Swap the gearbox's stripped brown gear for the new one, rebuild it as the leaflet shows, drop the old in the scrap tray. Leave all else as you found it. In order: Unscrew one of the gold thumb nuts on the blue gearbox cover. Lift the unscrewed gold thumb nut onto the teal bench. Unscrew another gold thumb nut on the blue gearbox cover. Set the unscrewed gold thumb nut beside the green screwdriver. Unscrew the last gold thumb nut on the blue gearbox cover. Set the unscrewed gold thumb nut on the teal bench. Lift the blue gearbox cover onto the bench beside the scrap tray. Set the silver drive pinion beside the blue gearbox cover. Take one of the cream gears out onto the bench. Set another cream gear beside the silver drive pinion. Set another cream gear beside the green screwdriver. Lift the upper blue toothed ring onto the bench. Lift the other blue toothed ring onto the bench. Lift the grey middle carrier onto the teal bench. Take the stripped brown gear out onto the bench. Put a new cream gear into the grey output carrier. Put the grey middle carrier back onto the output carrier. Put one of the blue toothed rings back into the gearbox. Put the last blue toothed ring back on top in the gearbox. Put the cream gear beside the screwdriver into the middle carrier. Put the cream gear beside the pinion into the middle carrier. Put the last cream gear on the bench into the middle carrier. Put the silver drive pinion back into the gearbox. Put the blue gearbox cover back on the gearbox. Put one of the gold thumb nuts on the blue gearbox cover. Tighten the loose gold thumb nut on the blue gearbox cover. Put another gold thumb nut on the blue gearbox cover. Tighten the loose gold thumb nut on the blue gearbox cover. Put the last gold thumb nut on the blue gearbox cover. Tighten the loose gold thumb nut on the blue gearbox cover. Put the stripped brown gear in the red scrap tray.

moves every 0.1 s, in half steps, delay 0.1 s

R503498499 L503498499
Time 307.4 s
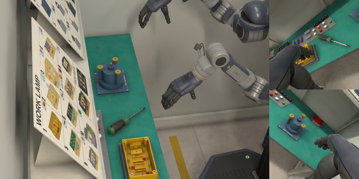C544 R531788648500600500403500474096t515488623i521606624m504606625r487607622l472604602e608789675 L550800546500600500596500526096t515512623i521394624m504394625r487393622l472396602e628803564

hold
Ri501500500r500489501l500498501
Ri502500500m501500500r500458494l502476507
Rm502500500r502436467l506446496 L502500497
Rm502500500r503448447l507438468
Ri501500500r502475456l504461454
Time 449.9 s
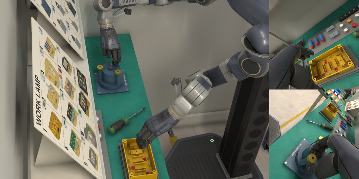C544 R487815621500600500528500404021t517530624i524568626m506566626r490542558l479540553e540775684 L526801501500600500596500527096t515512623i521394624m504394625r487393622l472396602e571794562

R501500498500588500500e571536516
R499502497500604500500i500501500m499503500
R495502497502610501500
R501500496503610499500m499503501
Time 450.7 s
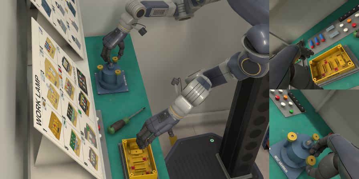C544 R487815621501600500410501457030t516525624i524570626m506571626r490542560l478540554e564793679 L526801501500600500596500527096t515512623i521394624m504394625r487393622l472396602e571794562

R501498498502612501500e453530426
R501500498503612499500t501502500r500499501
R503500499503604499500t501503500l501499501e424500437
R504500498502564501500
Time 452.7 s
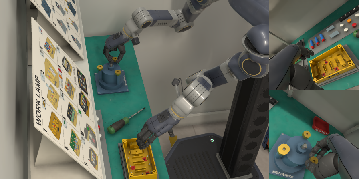C544 R488816619501600501401501488005t526537621i522557623m501557622r490540562l479539556e563798672 L527801500500600500596500527096t515512623i521394624m504394625r487393622l472396602e571794562

R498498506499390502500t490519493i499489497m504493498l500500498
R498498506497390501500t488512496i499492498m502495499r500501497l500500498
R498498506497390501500t487508499i499494499m501497500l500500498
R496498507499390502500t487505499i499496499m501497499
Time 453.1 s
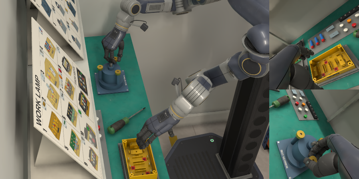C544 R488815620501600501441501419005t530538622i524559625m505558624r491540559l479540553e560786686 L526801500500600500596500527096t515512623i521394624m504394625r487393622l472396602e571794562

R496500507500388500500t487502500i498497499m501498499r499501499l500501499
R496500507500388500500t489501500i498498499m501498499r499502499
R494500506499390502500t490499500r499502500l500501500
R493500503497414501500t492499500i499498499m501497499r500501502l500500502e423458468
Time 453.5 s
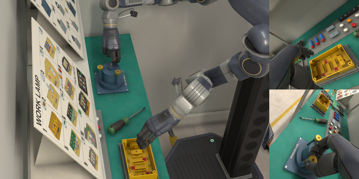C544 R488815620500600501521501402011t526536623i524561625m505562625r490541557l479541552e542776685 L527801500500600500596500527096t515512623i521394624m504394625r487393622l472396602e571794562

R494500501500458500500t492499500r500500503l500499503
Ri499497499r500499504
Rt495502500i498495499l501499502
Rt499504499i498494499m500495499
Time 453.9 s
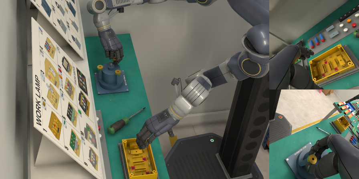C544 R487815620500600500556500417017t519532624i525564626m506563625r490542560l478540554e532770681 L526801501500600500596500527096t515512623i521394624m504394625r487393622l472396602e571795562

R499500502500504500500t500502499i499497499m500497499r500500499
R499500502500512500500t501500500i500500499m500501500l499500499
R499502502502534501500t501498500i500502500m500502500
R499502502502566501500t500497500i500503500m500503500
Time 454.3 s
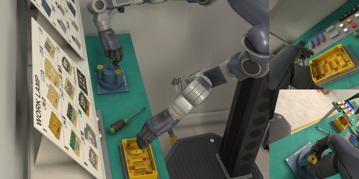C544 R487815620500600500555500416017t518532624i525564626m506563625r490541561l479540555e533771682 L526801500500600500596500527096t515512623i521394624m504394625r487393622l472396602e571795562

R502500501500588500500t500495500i500503500m500504500e574536530
R503498499500596500500t499495500i499503499m500505500r500500502l501500501
R501500498500596500500t498496500r500499503l501500502
R499500497499596502500i499501500m500504500r500498503
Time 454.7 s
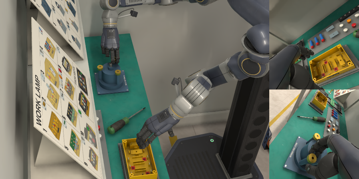C544 R487815621500600500506500400024t518528624i525568626m506566625r490541560l477540554e548778687 L526801501500600500596500527096t515512623i521394624m504394625r487393622l472396602e571794562

R499500494502594501500t498499500m500504500r500499503l500500502e560534497
R502498497502594501500t498499500m500501500
R504498498500594500500m500499500r500500502l500500502
R504498498500594500500r500500502
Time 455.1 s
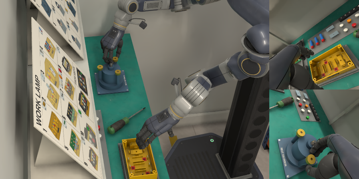C544 R487815621500600501433501426031t516525624i524570626m506571625r490540564l478540557e561786686 L526801501500600500596500527096t515512623i521394624m504394625r487393622l472396602e571794562

R503498499500574500500
R501498498502536501500l501500501
hold
R503500499500500500500
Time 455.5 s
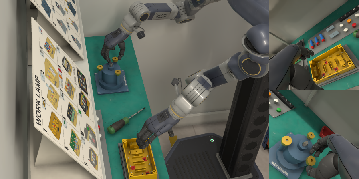C544 R487815621500600500405500469030t515524624i524570626m506569625r490540566l478540558e564794679 L526801500500600500596500527096t515512623i521394624m504394625r487393622l472396602e571794562

R503500499500500500500l500499501
hold
hold
Rt500504500i500494500m500495500
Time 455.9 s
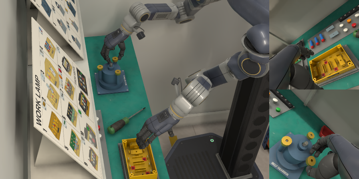C544 R487815621500600500405500469030t515524624i524570626m506569625r490540566l479539559e564794679 L526801501500600500596500527096t515512623i521394624m504394625r487393622l472396602e571794562

R501498498500496500500
R501498498500484500500i500494500m500495500
R503498499500468500500t500504499i499498499m500499499
R502500501500440500500t502519495i498492497m500493497r500501498l501500498
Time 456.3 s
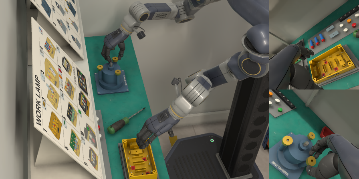C544 R487815620500600500407500464024t515526624i524564626m506565625r490540566l478539560e564793680 L526801501500600500596500527096t515512623i521394624m504394625r487393622l472396602e571794562

R500500500500414500500t503533487i497485494m499487493r500500497l501500497
R499498502500404500500t505543477i497479491m499481490
R497498501499404502500t504540479m499486493r500500497l501500497
R497498501497404501500t504539480i497477490r500500497
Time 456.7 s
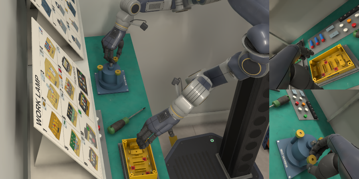C544 R487815621501600501441501419015t516531623i523563625m506558622r490540563l479539557e559784688 L527801501500600500596500527096t515512623i521394624m504394625r487393622l472396602e571794562

R498498499498402499500t502535483i496478491m499488495l501501498
R498498499500402500500t501530487i496482494m500490496r500500497l500500498
R500498500499402502500t500524491i496485495m500493498l500500498e414456474
R499498502499402502500t499518494i499487496m500495499r500501497l500500498
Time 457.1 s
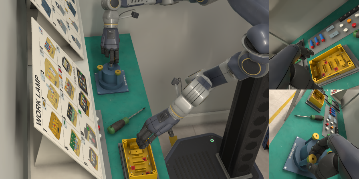C544 R487815620501600500501500400014t517532623i524564625m506558622r490540561l479539555e544776687 L526801501500600500596500527096t515512623i521394624m504394625r487393622l472396602e571794562

R499498502500406500500t498513496i499488497m500497499l500501498
R501496503502428501500t497508497i499490497m500498499
R502494504502452501500t497505499i498492498m500499500r499501499l500501499e461472476
R502496504503468499500t498503499l500501499
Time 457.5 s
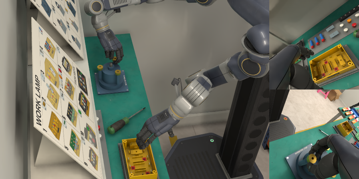C544 R487815620500600499568500427015t516533623i525565626m506561624r490540558l479540552e529768679 L526801500500600500596500527096t515512623i521394624m504394625r487393622l472396602e571794562

R501496503503478499500t500508498i497488496m500495498r500501499
Rt502511497i498486496m500493497r500502499l500501499
Rt502512496
Rt502513496i498486495
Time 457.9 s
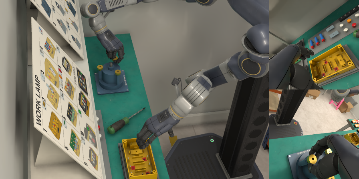C544 R487814620500600500580500440016t514532623i524564626m506561624r490542556l478541551e525765676 L526801500500600500596500527096t515512623i521394624m504394625r487393622l472396602e571794562

hold
R499496504t502511497i497489496
R499484504t502509497i497490497m500495498
R501472503i497490497
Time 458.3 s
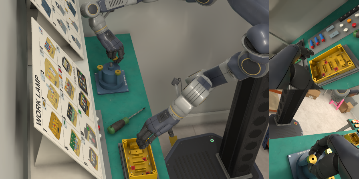C544 R487814620500600500580500440015t514532623i525564625m506561624r490543556l478542551e525765676 L526801500500600500596500527096t515512623i521394624m504394625r487393622l472396602e571794562

R501472503t502508498
R503480502500504500500i498490497m501497499
R503484507500514500500m501498500
R501484513500524500500i498491497
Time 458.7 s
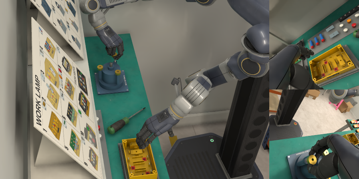C544 R487810621500600500579500439016t514530624i524563625m505560623r490543556l478542551e525763677 L526801501500600500596500527096t515512623i521394624m504394625r487393622l472396602e571794562

R502494518500532500500t502510497m500499499
R503506524500536500500t502506499i498493498m500501500e533510529
R502516526500536500500
R501520524500534500500
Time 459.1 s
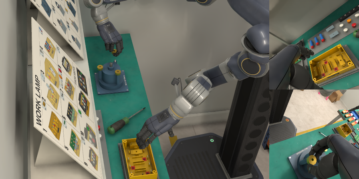C544 R487809625500600500563500423017t515530624i524563625m506560624r490543556l478542551e531765683 L526801501500600500596500527096t515512623i521394624m504394625r487393622l472396602e571794562

R502516518500526500500i499494498m500499500
R501510513500518500500
R501510510502516501500
R501514513502518501500
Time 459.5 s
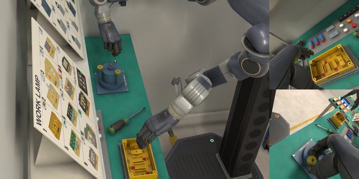C544 R487812629500600500548499412018t515529624i523562625m506561624r490543556l478542551e537769686 L526801501500600500596500527096t515512623i521394624m504394625r487393622l472396602e571794562

R502522518500526500500t502508498
R503532524500534500500m500499499e541520515
R503540524499536502500t502509497i499493498
R502546523499536502500
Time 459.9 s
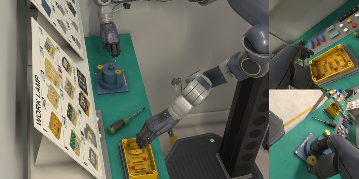C544 R486818633500600500528500404018t515529624i523563625m506561624r490543556l478542551e544773689 L526801501500600500596500527096t515512623i521394624m504394625r487393622l472396602e571794562

R501552517500534500500
R501554513502532501500m500498500
R503546507502524501500t501509498
R503532502500514500500t501510498i499492497m500497499
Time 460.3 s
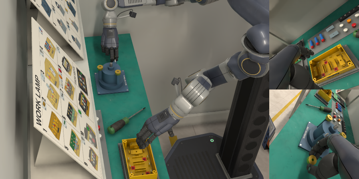C544 R486829638500600500502500400017t516530624i523563625m506561624r490543556l478542551e554780689 L526801501500600500596500527096t515512623i521394624m504394625r487393622l472396602e571794562

R503516499500506500500
hold
hold
hold
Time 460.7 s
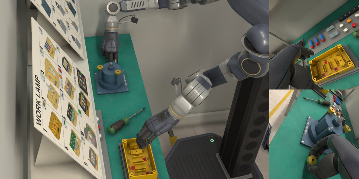C544 R486834638500600500496500400017t515529624i524562625m506560624r490543556l478542551e556783688 L526801501500600500596500527096t515512623i521394624m504394625r487393622l472396602e571794562

R502506504503500502500
R504514508507500504500e504496505
R504516505
R503512502
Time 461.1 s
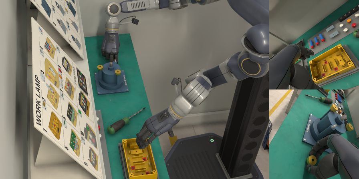C544 R486836639498600503496503400017t515529624i524562625m506560624r490543556l478542551e557782688 L526801501500600500596500527096t515512623i521394624m504394625r487393622l472396602e571794562

R503508499
hold
hold
Rt501505499i499497500m500499500
R503500499502502501500t500501500i500500501m500500501
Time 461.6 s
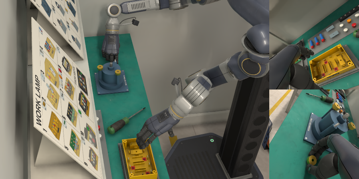C544 R486837640498600502496502400017t515529624i524562625m506560624r490543556l478542551e557783688 L526801501500600500596500527096t515512623i521394624m504394625r487393622l472396602e571794562

Rt500499500i500502500m500502500
R501496498500500500500t500498500i500503500m500503500
R501482498501498498500t500497500i500505500m500505500
R501462498500500500500t500497500i500504500m500504500
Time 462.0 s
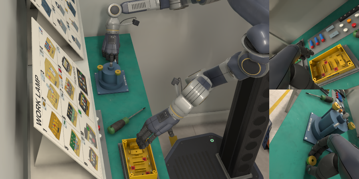C544 R486837640498600503495503400020t515527625i524563625m506561624r490543556l478542551e558783688 L526801501500600500596500527096t515512623i521394624m504394625r487393622l472396602e571794562

R502438497500508500500i500503500m500504500r500499502l500499502
R504420493500518500500i500502500m500504501r500497504l500499503
R505414482500528500500i500502500r500498506l501497504e505480518
R504422464498534499500r500499504l501499505e503482514
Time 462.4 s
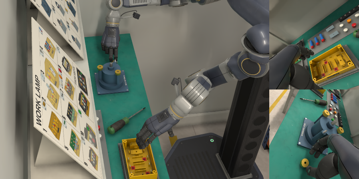C544 R486825639498600503489503401028t515524624i524568625m506567624r490541558l478541552e558780690 L526801501500600500596500527096t515512623i521394624m504394625r487393622l472396602e571794562

R505440453498536499500m500501500r500500502
R507456447500536500500m500501500r500500502l500500503
R507470442499538502500r500500502
R508478438497538501500r500500502l500500502
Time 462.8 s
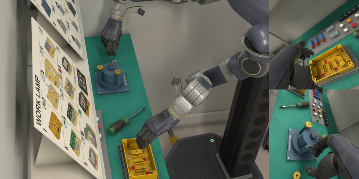C544 R487811630500600503463503407030t515524624i524569625m506569625r490540562l479540557e558778692 L526801501500600500596500527096t515512623i521394624m504394625r487393622l472396602e571794562

R509480436497538501500r500500502
R509482436498536499500r500500502
R508484438498536499500e467506481
R507488440499536502500r500500501e464506478
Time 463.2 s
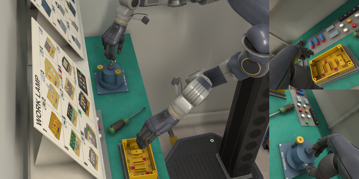C544 R489807617500600502439501421030t515524624i524569625m506570625r490540565l478539559e555780689 L526801501500600500596500527096t515512623i521394624m504394625r487393622l472396602e571794562

R507492442499536502500
R508496445498534499500
R506504458498526499500
R505510474499518502500
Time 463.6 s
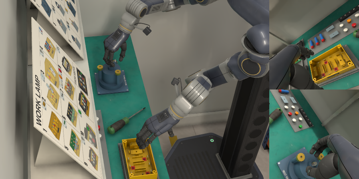C544 R490806604501600501420501440030t515524624i524569625m506570625r490540566l478540559e547783683 L526801501500600500596500527096t515512623i521394624m504394625r487393622l472396602e571795562

R505506489499510502500
hold
hold
R500500500
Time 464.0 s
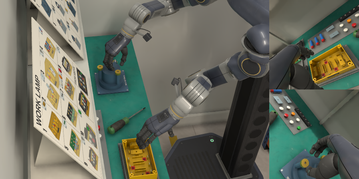C544 R490807601500600500415500447030t515524624i524569625m506570625r490540566l478540559e546785680 L526801501500600500596500527096t515512623i521394624m504394625r487393622l472396602e571794562

R501502498
R507518497
R511534495
R508536496
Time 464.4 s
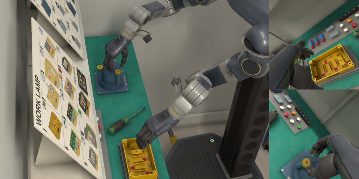C544 R491810600500600500415500447030t515524624i524569625m506570625r490540566l478540559e547786679 L526801501500600500596500527096t515512623i521394624m504394625r487393622l472396602e571794562

R505528496e512506501
R503516499e504500501
hold
hold
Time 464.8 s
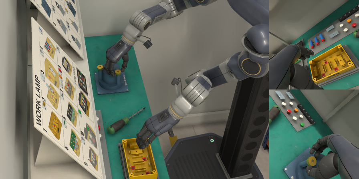C544 R491815600500600500415500447030t515524624i524569625m506570625r490540566l478540559e550788679 L526801501500600500596500527096t515512623i521394624m504394625r487393622l472396602e571794562

hold
Rt500505500i500496500m500495500
R503498499502498501500
R503500499502494501500t500505500
R503500499500486500500t500504500i500496500m500496500
R503500499500454500500t501505499i499499500m500498500
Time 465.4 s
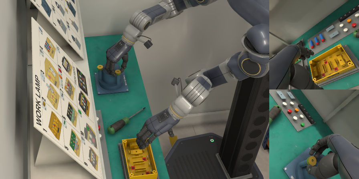C544 R491815600500600500416500445022t515528625i524566625m506565625r490540566l478540559e550788679 L526801501500600500596500527096t515512623i521394624m504394625r487393622l472396602e571794562

R502500501500420500500t502519494i499493498m500492497r500500498l501500499
R502500501500404500500t503530487i498487495m499487493r500500497l501500497
R500498500498400499500t501529487m499487493
R498496499498396499500t500528488i498487495m499485493r500500497
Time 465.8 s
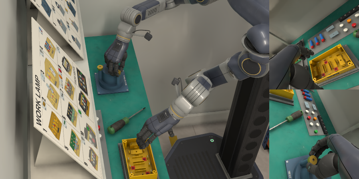C544 R492816600500600501454501411015t518532624i523562624m506563625r490540564l479540558e546778686 L526801501500600500596500527096t515512623i521394624m504394625r487393622l472396602e571794562

R499496497497392501500t499529487i498486495m500484493r500500497l500500498
R499496497497390501500t499528488m500485494l500500498
R499496497498392499500t498526489i498488496m501487494r500500497l500501498
R501496496498426499500t497523491i498490497m501488495l500501498
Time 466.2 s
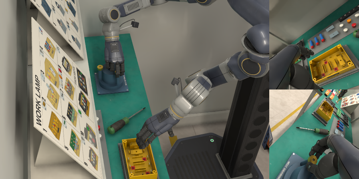C544 R492816601500600501521501402014t518533624i524562624m505562624r490540561l479540556e532771680 L526801501500600500596500527096t515512623i521394624m504394625r487393622l472396602e571794562

R501494496500470500500t496520492i498491497m500489495r500501497l500501498
Rt496518494i499492498m499491497l500501498
R502496497t495516495i499493498m499492497l500501498
Rt496513496i499494498r500501499
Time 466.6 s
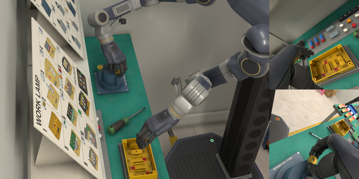C544 R491815601500600500560500420015t517532624i523562625m506563625r490541558l478541553e525768674 L526801501500600500596500527096t515512623i521394624m504394625r487393622l472396602e571795562

Rt499506498i499498499m500497498l500499500
Rt501500500i500501500m500500499r500500501l500499501
Rt501499500i500502500m500502500
Rt500498500i500503500m500503500
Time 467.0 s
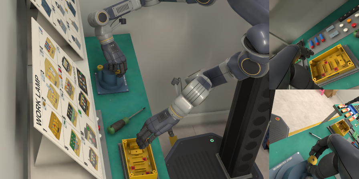C544 R491815600500600500560500420018t517531624i523563625m506564625r490541558l478541552e525768674 L526801501500600500596500527096t515512623i521394624m504394625r487393622l472396602e571794562

Rt500497499i500504500m500504500
Rt498495499i500505500r500500502l501499502
Rt498494500i500503501l501499504
Rt498497500m501501500r500499506l500499503
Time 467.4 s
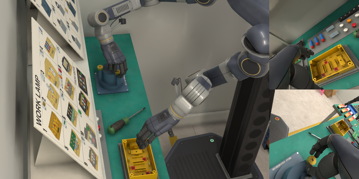C544 R491815600500600500560500420027t517526624i523568625m506568625r490541559l478540554e525768674 L526801501500600500596500527096t515512623i521394624m504394625r487393622l472396602e571794562

R512500501e503496507
R523500501r500500504l500500502
R516498494t499500501r500500502
R498498484r500500502
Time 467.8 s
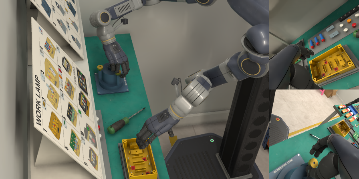C544 R494815600500600500560500420029t516524624i523569626m507569625r491540564l478539557e526768675 L526801501500600500596500527096t515512623i521394624m504394625r487393622l472396602e571794562

R489498481l500500502
R489498481
R494498479t498504499m500501500
R499498480t498506499l501500501
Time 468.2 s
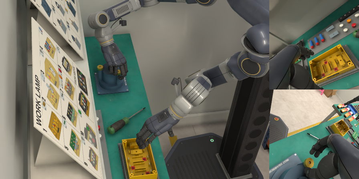C544 R491815597500600500560500420034t516520625i523569626m507569625r491540566l478539559e524768672 L526801501500600500596500527096t515512623i521394624m504394625r487393622l472396602e571794562

R506498480t498507499
R512498482t499508499
R519498486t500509498
R523498491
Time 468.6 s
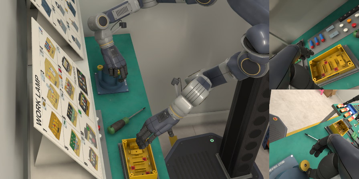C544 R492815593500600500560500420033t512521625i523569626m507570625r491540566l479539560e522768670 L526801501500600500596500527096t515512623i521394624m504394625r487393622l472396602e571794562

R523498498t504508499
R524498504t506506499
R523500513500500500500t508503500
R519502518t509500501e511498517
